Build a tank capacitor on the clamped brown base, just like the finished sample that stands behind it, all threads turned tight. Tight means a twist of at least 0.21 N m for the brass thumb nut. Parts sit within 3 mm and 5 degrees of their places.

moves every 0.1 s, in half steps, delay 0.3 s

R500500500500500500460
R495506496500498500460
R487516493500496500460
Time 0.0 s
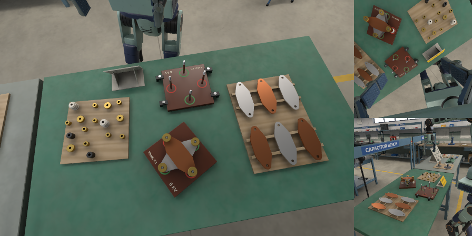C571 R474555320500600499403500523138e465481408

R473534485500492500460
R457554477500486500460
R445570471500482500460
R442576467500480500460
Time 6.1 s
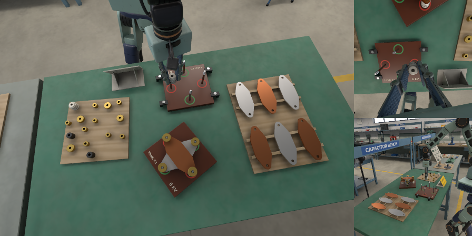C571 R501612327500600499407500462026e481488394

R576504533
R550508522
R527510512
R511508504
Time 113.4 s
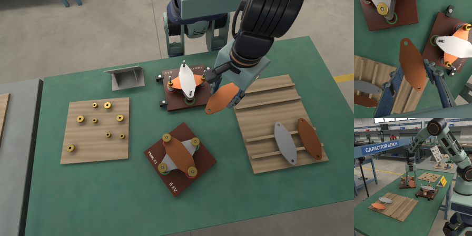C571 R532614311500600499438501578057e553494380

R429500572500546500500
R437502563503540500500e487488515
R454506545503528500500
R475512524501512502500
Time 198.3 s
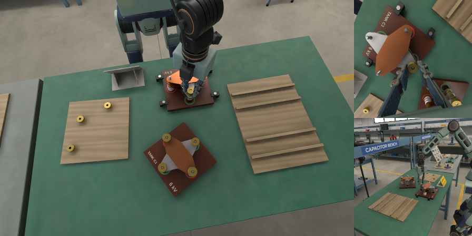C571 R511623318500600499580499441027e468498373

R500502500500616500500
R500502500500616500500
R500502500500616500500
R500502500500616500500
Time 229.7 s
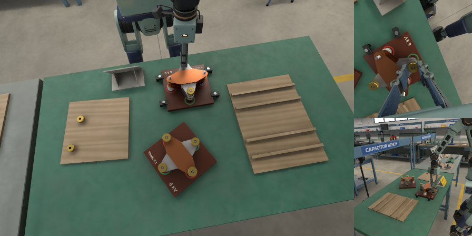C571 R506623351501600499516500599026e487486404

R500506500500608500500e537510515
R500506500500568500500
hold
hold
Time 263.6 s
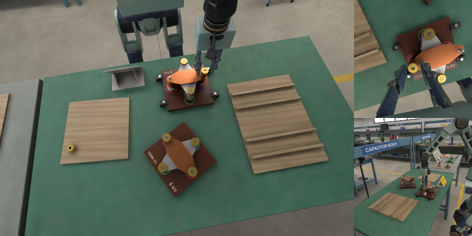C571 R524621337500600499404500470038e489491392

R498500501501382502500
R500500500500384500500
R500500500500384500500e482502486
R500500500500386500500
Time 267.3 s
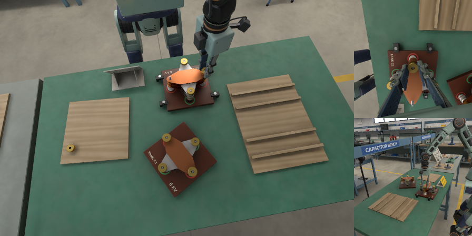C571 R524621337500600499532499405026e480492385

R498500501500618500500
R498500501500616500500
R498500501500616500500
R498500501500616500500
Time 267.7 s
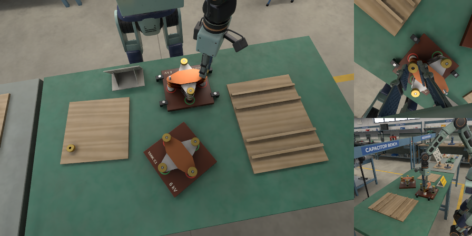C571 R524621337500600499447500415026e485491389

R498500501500616500500
R498502501499616498500e530502520
R498502501499616498500
R498500501500618500500
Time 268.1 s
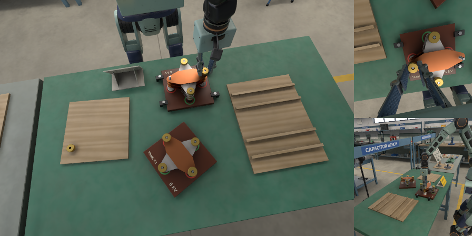C571 R524621337500600499401500487026e490491392

R498500501500616500500
R498500501500614500500
R498500501500614500500
R498500501500616500500
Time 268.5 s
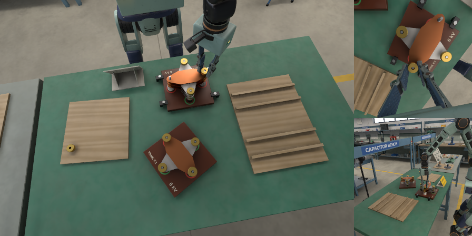C571 R524621337501600499428501569026e496492396

R498500501500616500500
R498500501500616500500
R498500501500616500500
R498500501500616500500
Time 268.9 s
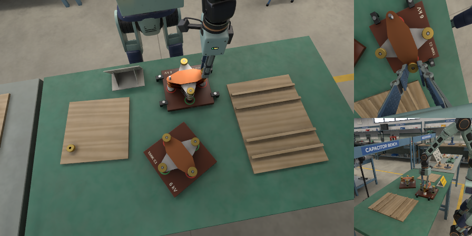C571 R524621337501600499507501600026e502493400

R498500501500590500500
R498500501500542500500
R498500501500510500500
hold
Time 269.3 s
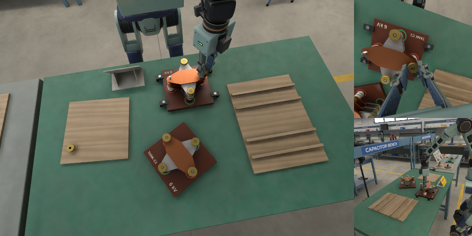C571 R525621338501600499582500558026e509495404

hold
R498500501500498500511
hold
hold
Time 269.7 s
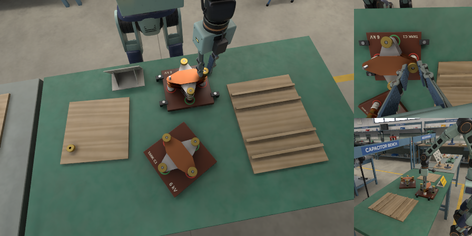C571 R525621338501600499591500540026e510496405

hold
R502500499500474500500
R502500499500426500500
R500500500500392500500
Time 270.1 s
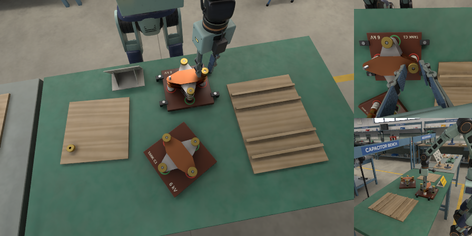C571 R524621338501600499591500541038e510496405

R500500500501382502500
R500500500501384502500
R500500500500386500500
R500500500500384500500
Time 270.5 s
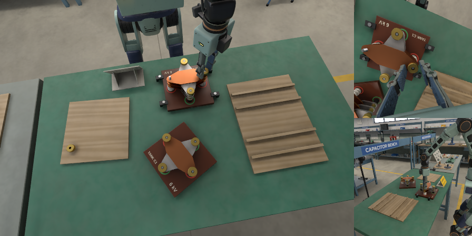C571 R524622338501600499562500578038e506494402

R500500500500384500500
R500500500500384500500
R500500500500382500500
R500500500500384500500
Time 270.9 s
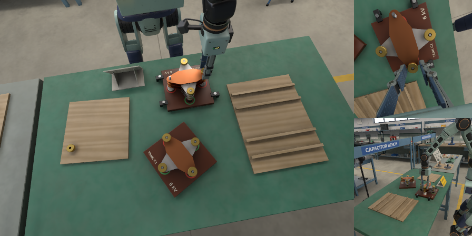C571 R524621338500600499478501598038e500492398

R500500500501386502500
R500500500501384502500
R500500500500382500500
R499500498500384500500
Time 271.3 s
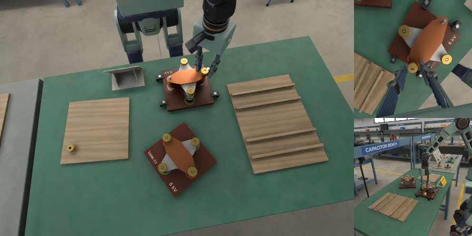C571 R524621338500600499406501535038e492491394

R500500500500384500500
R500500500501384502500
R500500500501384502500
R500500500500384500500
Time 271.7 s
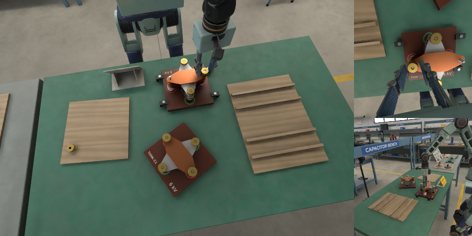C571 R524621337500600499409500459038e488491391

R500500500500384500500e480502487
R500500500500384500500
R500500500500384500500
R498500501500384500500
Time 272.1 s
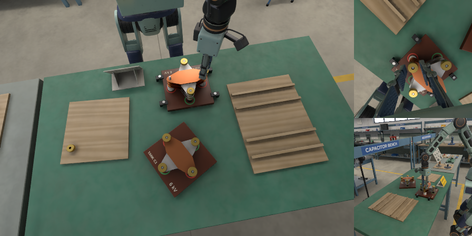C571 R524621337500600499485499401038e482491387

R500500500500384500500
R500500500501384502500
R500500500500384500500
R500500500500384500500
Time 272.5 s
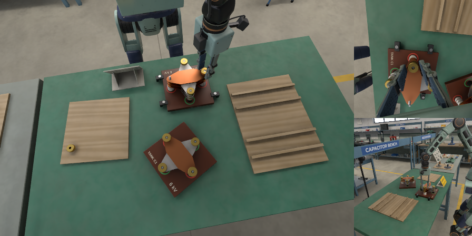C571 R524621337501600499559499419038e478492384

R500500500500384500500
R500500500500384500500
R499500498500384500500
R500500500500412500500
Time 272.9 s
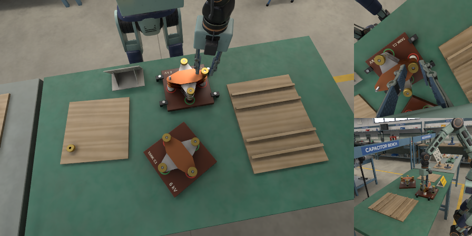C571 R524621337500600499600500505038e470495378

R502500499500456500500
Re502498503
hold
hold
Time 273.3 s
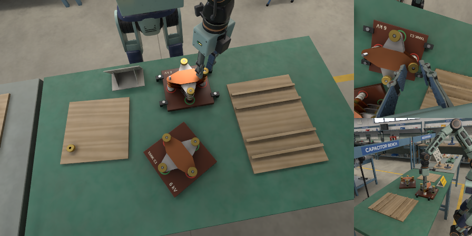C571 R524621337500600499573500568038e465497375

hold
R500500500500502500463
hold
hold
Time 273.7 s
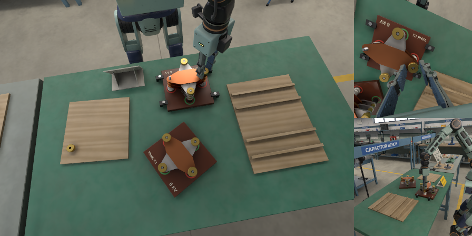C571 R524621337500600499570500572038e466497375

hold
hold
hold
R498500501500526500500
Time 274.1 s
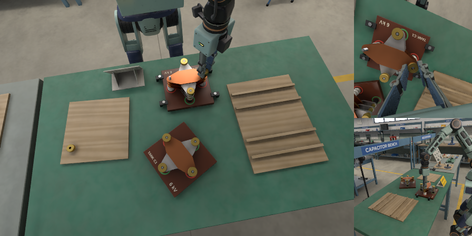C571 R524621337500600499570500571027e466497375

R498500501500572500500
R498500501500604500500
R498502501500616500500
R500502500500616500500
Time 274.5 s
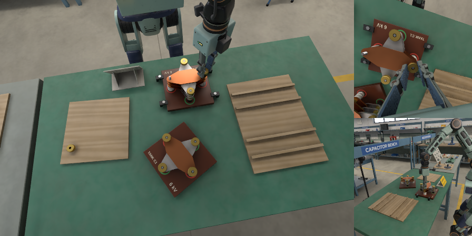C571 R524621337500600499586500551027e468496376

R500502500500616500500
R498502501500616500500
R498502501500616500500
R498502501500618500500
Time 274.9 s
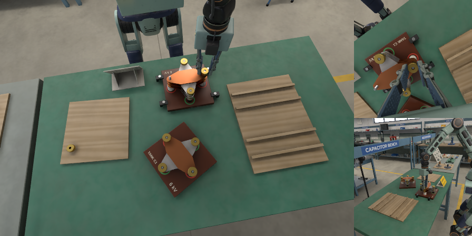C571 R524621337500600499597499476027e473494380

R498502501500616500500
R498502501500618500500
R498502501500616500500
R498502501500616500500
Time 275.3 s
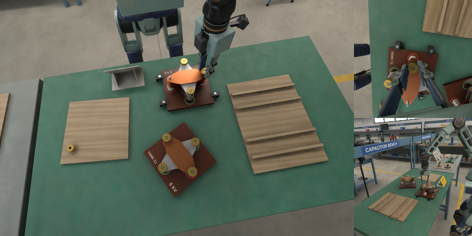C571 R524621337501600499543499410027e479492384

R498502501500618500500
R498502501500616500500
R498502501500616500500
R498502501500614500500
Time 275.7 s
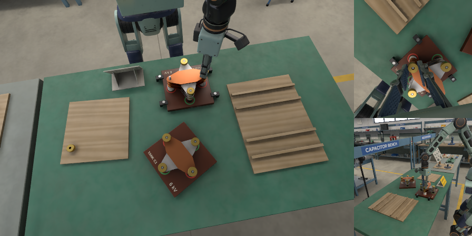C571 R524621337501600499457500410027e484491388

R498502501500614500500
R498502501500616500500
R498502501500616500500
R498502501500616500500
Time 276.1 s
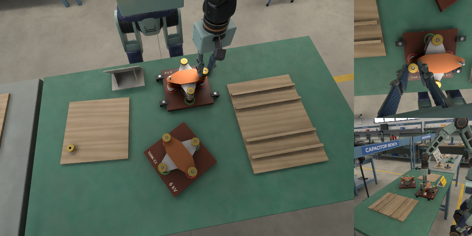C571 R524621337500600499403500476027e489491391

R498502501499616498500
R498502501499616498500
R500502503500614500500
R500502503500616500500
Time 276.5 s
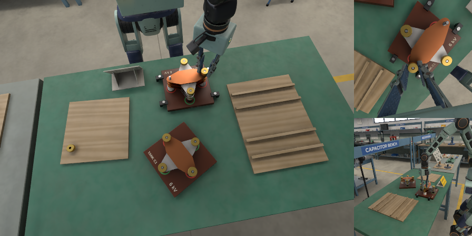C571 R524621337500600499428501569027e496492396

R500502503500616500500
R498502501500616500500
R498502501500616500500
R500502500500616500500
